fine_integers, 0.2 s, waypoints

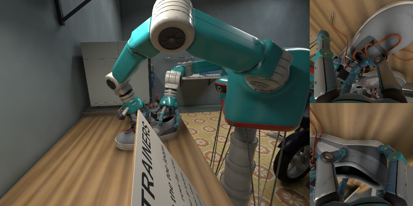R 372 196 62, 7 41 -91, -99 12 -2, 83, tips 0 -49 123, 56 0 123, 0 47 123, -57 0 123. L 450 266 89, -30 -29 -91, 68 60 -42, 0, tips 0 4 114, 88 0 115, 0 -5 113, -86 0 116. Base. Camera 207 803 364, 31 -90 -30, -95 -32 -3
37168,19616,6200,-18441,20752,3786,8334,0,-4946,12310,5576,0,12311,0,4727,12299,-5651,0,12287,44970,26589,8945,-11972,-26705,5950,0,0,419,11359,8832,0,11506,0,-533,11347,-8636,0,11638,0,0,0

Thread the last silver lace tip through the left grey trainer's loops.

37211,19598,6121,-18381,20817,3835,6832,100,-2057,11710,677,200,10911,1000,131,10701,-2040,200,11886,44617,26953,9091,-11972,-26704,5948,11,0,-1609,9148,8274,0,11857,0,2272,8243,-8248,0,11885,20,-2,1
